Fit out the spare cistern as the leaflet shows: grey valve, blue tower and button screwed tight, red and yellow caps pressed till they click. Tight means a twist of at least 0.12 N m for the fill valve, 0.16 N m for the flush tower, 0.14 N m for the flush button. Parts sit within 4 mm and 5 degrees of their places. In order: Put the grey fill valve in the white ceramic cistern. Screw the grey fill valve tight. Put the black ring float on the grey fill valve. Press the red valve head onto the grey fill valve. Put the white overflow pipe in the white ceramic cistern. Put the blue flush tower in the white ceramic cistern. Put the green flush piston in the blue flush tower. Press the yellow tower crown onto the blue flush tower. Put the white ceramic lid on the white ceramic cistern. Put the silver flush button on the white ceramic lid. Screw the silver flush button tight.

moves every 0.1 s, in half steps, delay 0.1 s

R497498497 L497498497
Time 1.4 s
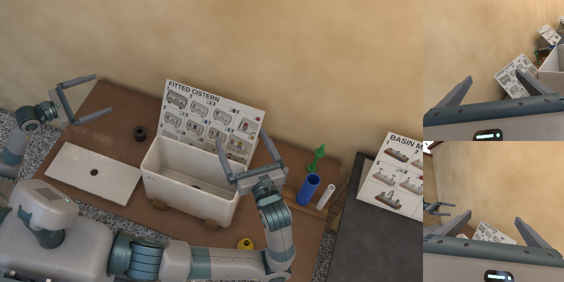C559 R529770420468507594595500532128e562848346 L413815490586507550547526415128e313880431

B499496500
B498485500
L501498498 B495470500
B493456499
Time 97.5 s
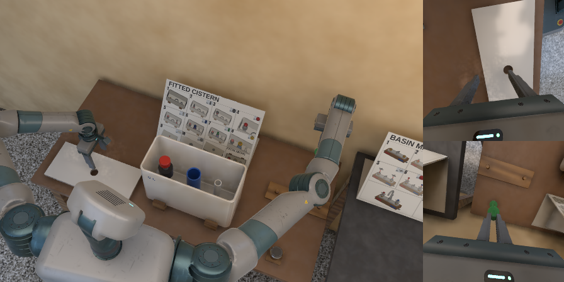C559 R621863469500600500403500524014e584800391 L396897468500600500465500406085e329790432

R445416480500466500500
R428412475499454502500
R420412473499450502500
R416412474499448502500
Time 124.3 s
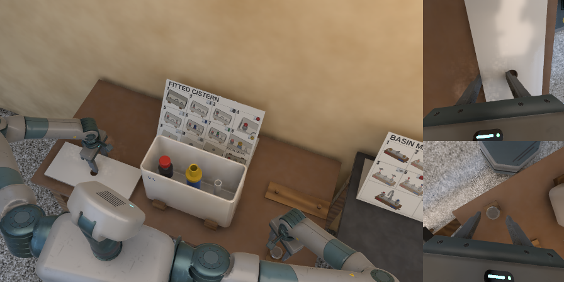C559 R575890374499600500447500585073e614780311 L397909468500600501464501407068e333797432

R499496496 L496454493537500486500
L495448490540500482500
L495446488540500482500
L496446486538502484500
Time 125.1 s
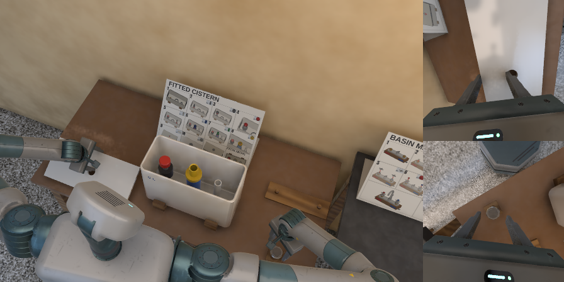C559 R575890374500600500447500585073e614780311 L395896465514591539467541415068e314797417

L500408494e486450498
L503392497
L502366494
L499356496
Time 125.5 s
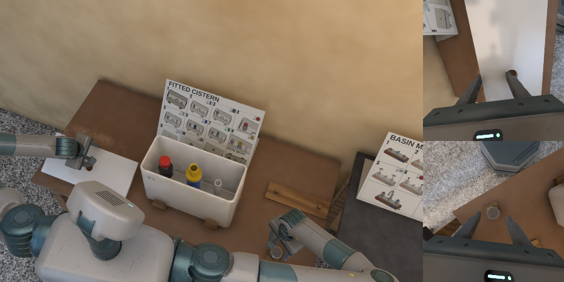C559 R575890374500600500447500585073e614780311 L395884465515590540468543415068e310791415

L501352496
L501358496e484434491
L507360496
L514360494
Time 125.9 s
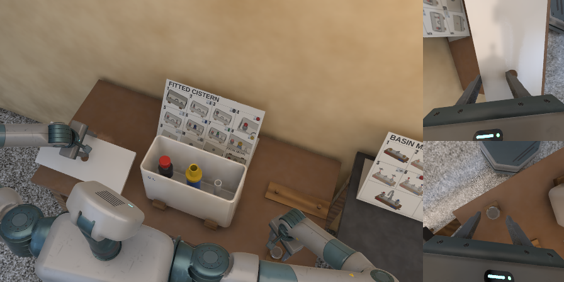C559 R575890374500600500447500585073e614780311 L395864464515591540468542415068e307782413

L523362492
L534364489
L548370485e528440533
L559376482e543442546
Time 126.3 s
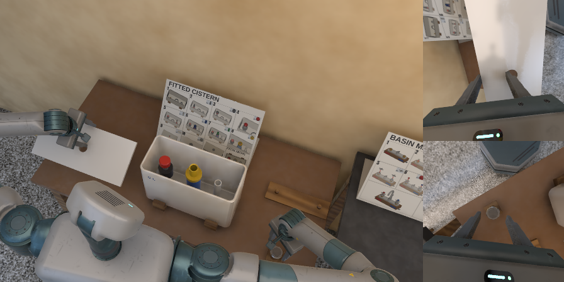C559 R575890374500600500447500585073e614780311 L399844464515591540468542415068e307774413

L575386478e558442558
L586396475e574444567
L599412472e589442573
L608424471e601444577
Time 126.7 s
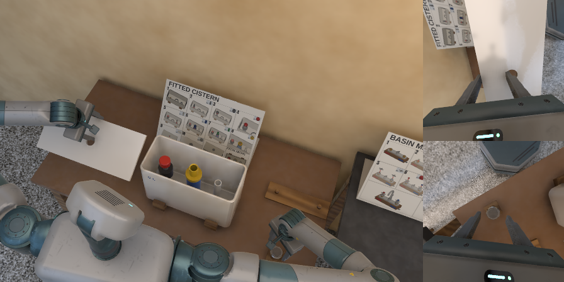C559 R575890374500600500447500585073e614780311 L410829461514590540469543415068e314766421

L615436468e613448578
L619448468e622452576
L622462466e627460572
L623472464e633466565
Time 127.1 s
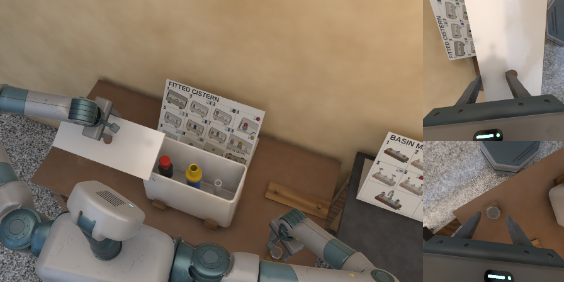C559 R575890374500600500447500585073e614780311 L427821457514590541469543415068e331758433

L621476464e635470557
L621478464e638472550
L621478464e638474541
L621480462e640476534
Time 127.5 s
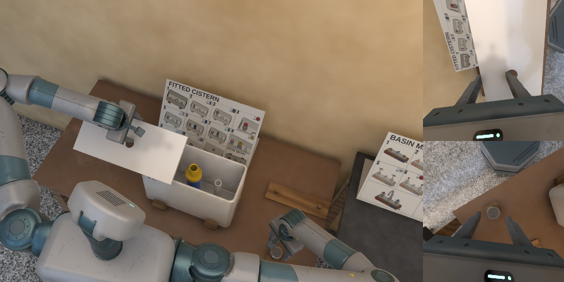C559 R575890374499600500447500585073e614780311 L447819453514590541469543415068e352754443

L621482464e638480527
L621482462e636482520
L621484464e636482512
L621484464e631486506
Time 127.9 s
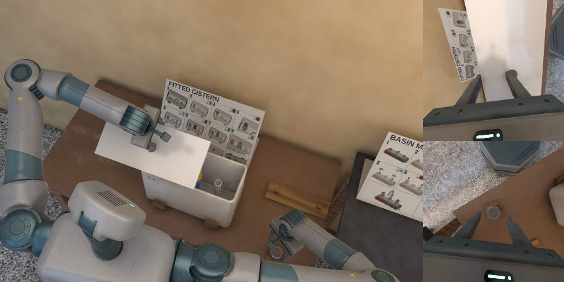C559 R575890374499600500447500585073e614780311 L466817449514590541468543416068e374751448

L621486464e631490500
L618488465e629494493
L609492467e617498490
L598496470e603502488
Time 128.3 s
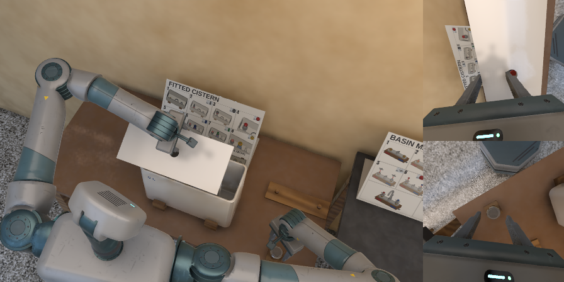C559 R575890374499600500447500585073e614780311 L486817444514590541468543415068e395749449

L574500475e580508490
L551504481e554508493
L527502487e530508496
Le515504498
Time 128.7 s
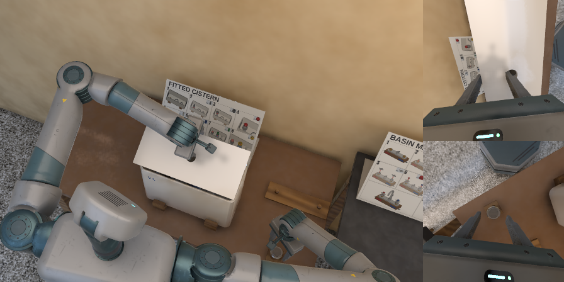C559 R575890374499600500447500585073e614780311 L498819441515590541468543416068e410750447

L500492494
hold
hold
L495488495496500501500
L495492495493500502500
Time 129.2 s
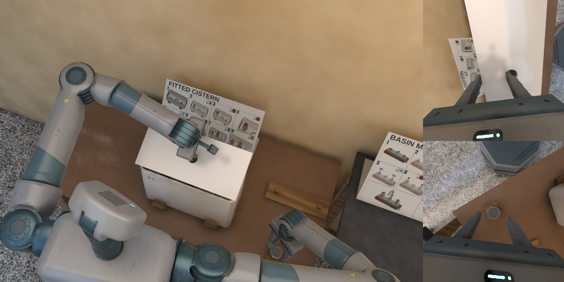C559 R575890374499600500447500585073e614780311 L499820441515590541468543416068e411751447

L495504495491500504500
L495522495488500505500
L495538495488498507500
L495546495486498506500e512536503
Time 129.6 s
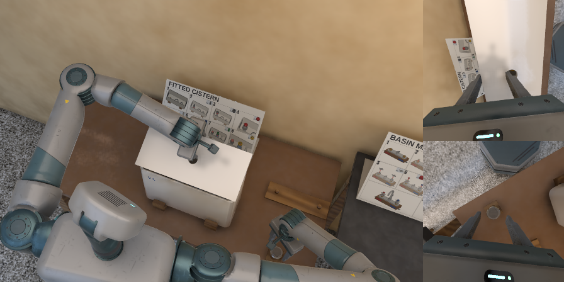C559 R575890374499600500447500585073e614780311 L499823441514592538467540414068e411752448

L495544496483498508500e507536504
L496538499479500509500e505534504
L498534501474500509500e505534504
L499528504473500509500e505536504
